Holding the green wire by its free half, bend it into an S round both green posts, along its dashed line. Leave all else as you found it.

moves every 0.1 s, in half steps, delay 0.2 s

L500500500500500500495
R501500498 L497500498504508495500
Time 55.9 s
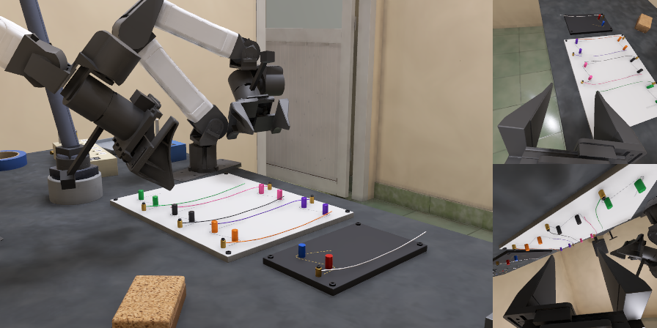C514 R469558472572557540460487591075 L513554529527563427405505470075

R502498494500502500500 L495500494508520489494
R504496488500504500500 L490500490515538479500
R507492480500506500500 L483502485521556471495
R511486471500510500500 L479504482526572464500
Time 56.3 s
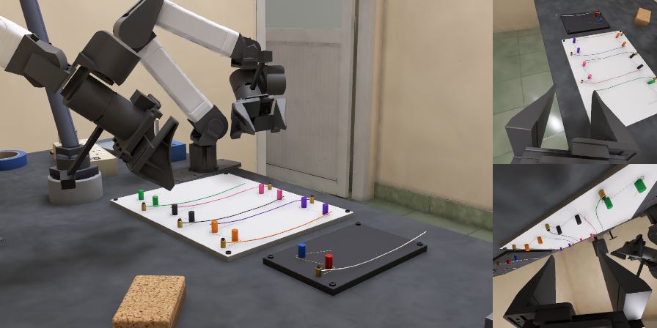C514 R469558472572557539461487591075 L513554529523564427403510477064

R514482463501512498500 L475504477528584458495
R515480459501514498500 L473504476525590456500
R513480455501514498500 L473504476521594454494
R511480454500514500500 L475506477517594453500
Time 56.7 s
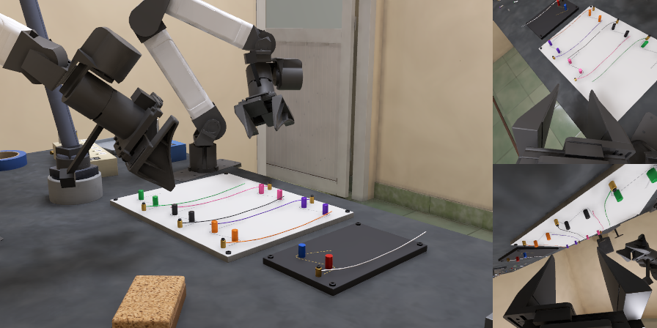C514 R471556466574557535466487593075 L508555525505572431409532527054

R510480453500516500500 L476508478516594455495
R508478451500516500500 L476510478513594455500
R506478450500516497500 L476510478510596455494
R505480452500514497500 L476510478506596458500
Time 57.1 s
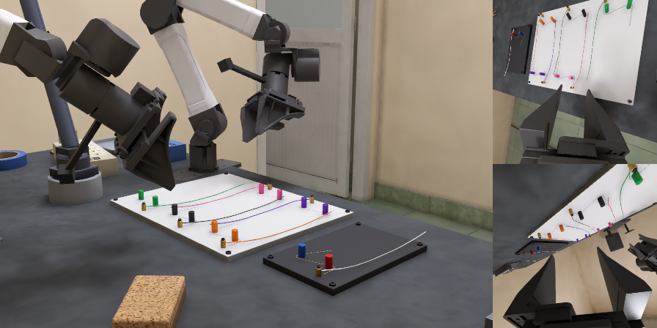C514 R473553457577557528476487596075 L503556521488580442454547575043

R505482459501512498500 L479510478505596459495
R504482464500512500500 L479510478502598460500
R504484471500510500500 L478512479501598461495
R502488477500508500500 L478512479498600462500
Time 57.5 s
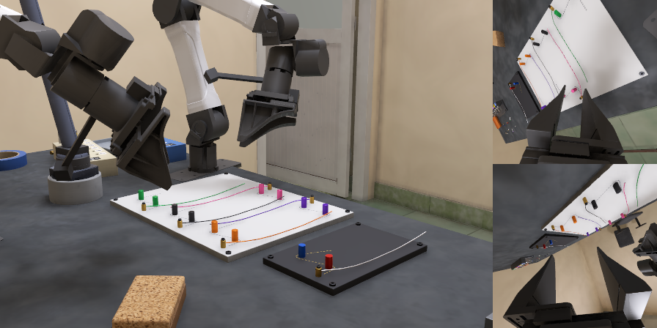C514 R474550449580557521484487598075 L498558517478587456520548585032

R501490486 L481514479497600463494
R500494493 L484514478496600465500
R501494496 L484516478496600465495
L485516479495600466500
